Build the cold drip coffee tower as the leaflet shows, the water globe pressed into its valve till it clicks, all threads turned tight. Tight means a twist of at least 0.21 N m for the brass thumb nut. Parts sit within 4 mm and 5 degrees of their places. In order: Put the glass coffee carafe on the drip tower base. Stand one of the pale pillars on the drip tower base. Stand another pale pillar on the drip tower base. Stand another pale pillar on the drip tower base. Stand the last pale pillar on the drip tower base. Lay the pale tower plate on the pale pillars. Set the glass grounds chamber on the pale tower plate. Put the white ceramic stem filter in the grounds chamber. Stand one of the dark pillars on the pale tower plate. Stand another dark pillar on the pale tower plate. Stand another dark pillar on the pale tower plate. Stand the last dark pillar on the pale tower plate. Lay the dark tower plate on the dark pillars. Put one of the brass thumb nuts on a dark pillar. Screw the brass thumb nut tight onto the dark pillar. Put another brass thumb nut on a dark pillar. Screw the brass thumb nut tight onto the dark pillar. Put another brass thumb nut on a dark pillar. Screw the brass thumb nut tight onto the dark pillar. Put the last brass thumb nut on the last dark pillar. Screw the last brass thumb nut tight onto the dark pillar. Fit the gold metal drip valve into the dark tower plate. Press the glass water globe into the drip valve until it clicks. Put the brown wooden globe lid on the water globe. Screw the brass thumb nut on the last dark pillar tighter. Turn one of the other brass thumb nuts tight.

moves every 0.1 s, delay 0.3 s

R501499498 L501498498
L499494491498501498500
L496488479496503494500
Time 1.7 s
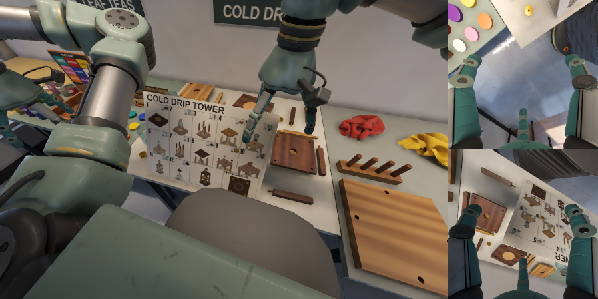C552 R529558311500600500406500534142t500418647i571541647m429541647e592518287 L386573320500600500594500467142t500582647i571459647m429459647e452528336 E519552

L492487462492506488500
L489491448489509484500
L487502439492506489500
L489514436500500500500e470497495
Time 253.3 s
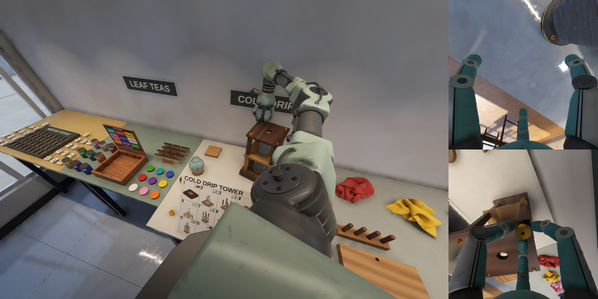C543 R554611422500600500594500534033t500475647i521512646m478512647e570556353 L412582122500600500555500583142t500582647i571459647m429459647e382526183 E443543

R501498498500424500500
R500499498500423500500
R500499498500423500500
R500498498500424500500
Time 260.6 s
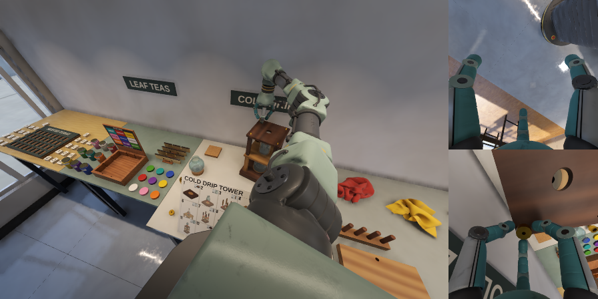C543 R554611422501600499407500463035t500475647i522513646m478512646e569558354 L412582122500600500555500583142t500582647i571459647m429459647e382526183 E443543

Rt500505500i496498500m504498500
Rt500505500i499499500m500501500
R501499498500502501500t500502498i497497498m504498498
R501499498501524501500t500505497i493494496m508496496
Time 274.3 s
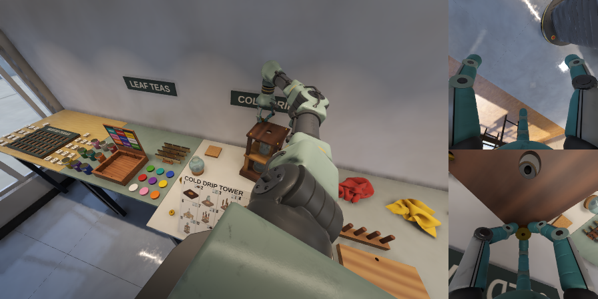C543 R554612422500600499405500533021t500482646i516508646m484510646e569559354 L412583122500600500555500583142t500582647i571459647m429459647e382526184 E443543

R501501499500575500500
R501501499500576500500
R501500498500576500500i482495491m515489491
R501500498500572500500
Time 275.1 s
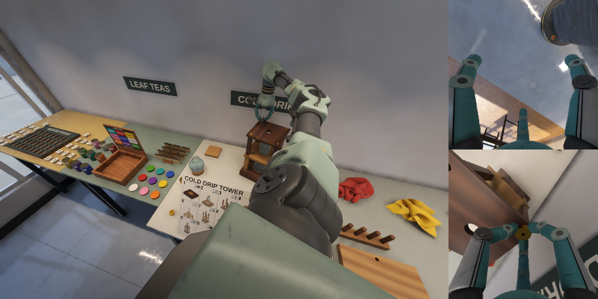C543 R554612422500600500540500592021t500482646i516508646m484510646e569558354 L412583122500600500555500583142t500582647i571459647m429459647e382526184 E443543

Ri481496491m515488491
hold
R501500498500513500500
R501500498500537500500
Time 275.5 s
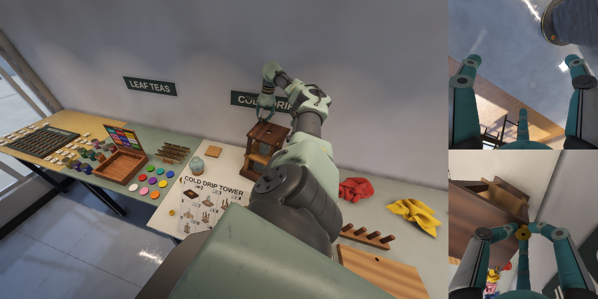C543 R554612422499600500555500583021t500482646i516508646m484510646e570558353 L413583122500600500555500583142t500582647i571459647m429459647e382526184 E443543

R501500498500546500500
R501500498500536500500
hold
hold
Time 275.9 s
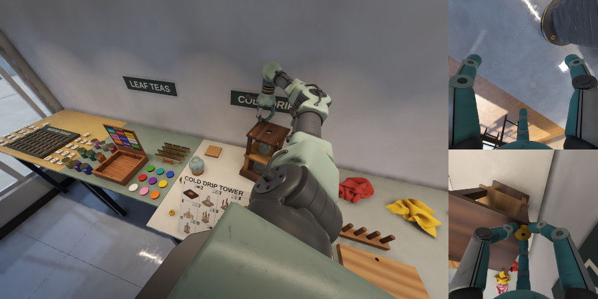C543 R554612422499600500571500570021t500482646i516509646m484510646e570558353 L413583122500600500555500583142t500582647i571459647m429459647e382526184 E443543

Ri480498491m514487491
hold
R501500498500504500500
R501500498500525500500
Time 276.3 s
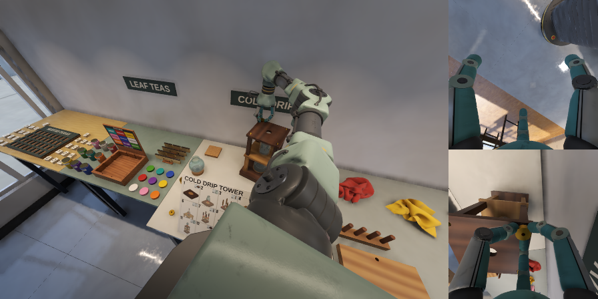C543 R554612422499600500585500552021t500482646i516508646m484511646e570558353 L413583122500600500555500583142t500582647i571459647m429459647e382526184 E443543

R501500498500544500500
R501500498500543500500
Ri479500491m513485491
Rt500510495i478502491m511483491
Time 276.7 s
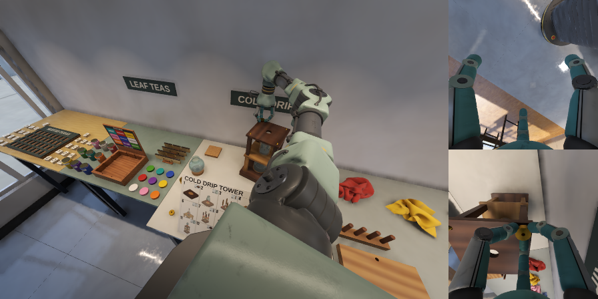C543 R554612422499600500591500541021t500482646i516508646m484511646e570558353 L413583122500600500555500583142t500582647i571459647m429459647e382526184 E443543

hold
Rm510481491
hold
Rt500505497i490499496m507492496
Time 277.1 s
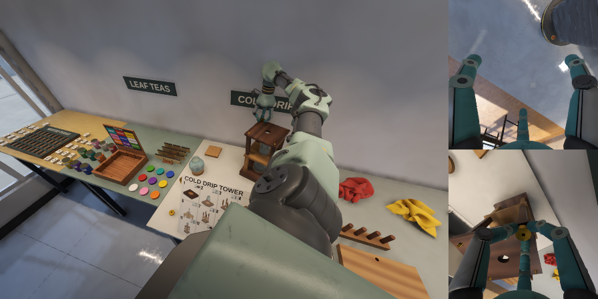C543 R554612422500600500599500512021t500483646i517506646m486513646e570557353 L413583122500600500555500583142t500582647i571459647m429459647e382526183 E443543

R500498497500500500500t500501500i500500501m501500500
R500497497500499500500t500499500i501501500m499501500
R500497497500498500500t500498500i502503500m497501500
R501498498500486500500t500496500i502504500m496501500
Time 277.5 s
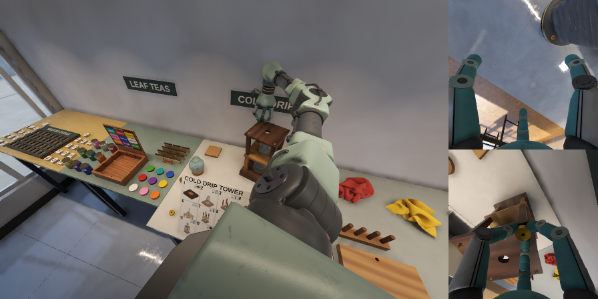C543 R554612422500600501599500511021t500482646i517505646m486513646e570557353 L413583122500600500555500583142t500582647i571459647m429459647e382526183 E443543

R501498498500466500500t500495500i504505500m495500500
R501498498500447500500i503505500m495499500
R500498498500435500500t500497500i502504500m497498500
R500498498500430500500
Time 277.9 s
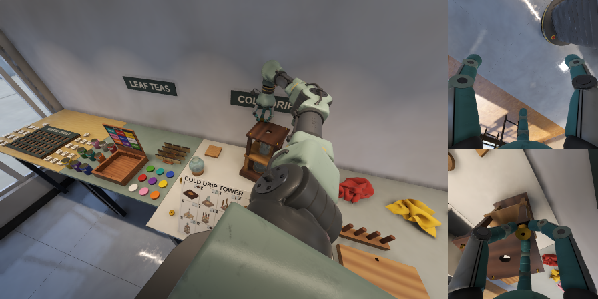C543 R554611422500600500598500519028t500479646i520508647m483515646e570557353 L412583122500600500555500583142t500582647i571459647m429459647e381526183 E443543

R500498498500429500500m499499500
R501498498500441500500t500504500i495498500m502497500
R501498498500462500500m503497501
hold
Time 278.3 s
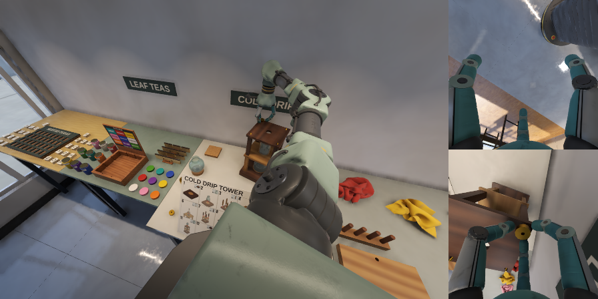C543 R554611422500600500562500578035t500475646i522512647m479514646e569558353 L412583122500600500555500583142t500582647i571459647m429459647e381526183 E443543

Rt500504500i495498500m504498500
Rt500499500i495498500m505497500
Ri495498500m505497500
Rt500503499i496498498m504498498
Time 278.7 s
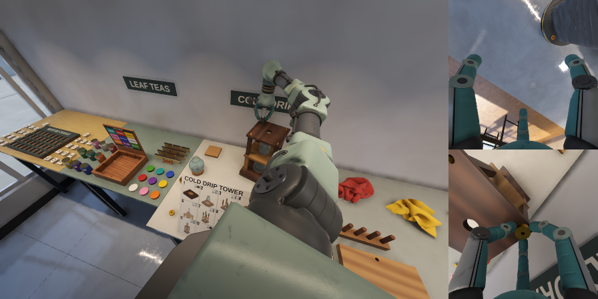C543 R554611422500600500524501597027t500478646i518510647m481511647e569558353 L412583122500600500555500583142t500582647i571459647m429459647e381526183 E443543

Rt500509497i490494494m510494494
Rt500514495i484491491m515492491
Rt500510496i487493493m513493493
hold
hold
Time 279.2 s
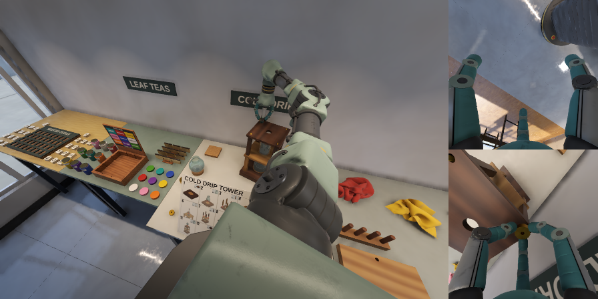C543 R554611422500600500524501597022t500480646i516509646m483509646e569558353 L412583122500600500555500583142t500582647i571459647m429459647e381526183 E443543

R501499497500510500500i488494494
R501499497500526500500
R501499498500542500500
R500499498501551500500
R500499498501546500500t500509496i484497493m511490493
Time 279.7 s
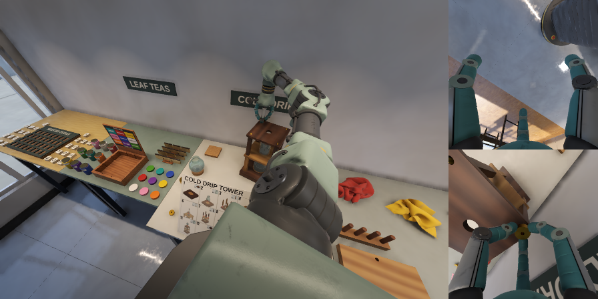C543 R554611422500600499529501596022t500480646i516508646m484510646e569558353 L412583122500600500555500583142t500582647i571459647m429459647e382526183 E443543

R500499497500530500500t500510496i481498492m511487493
R500499497500515500500t500512495i479499491m512484492
Rt500512494i478499490m511482491
R500499498t500513494
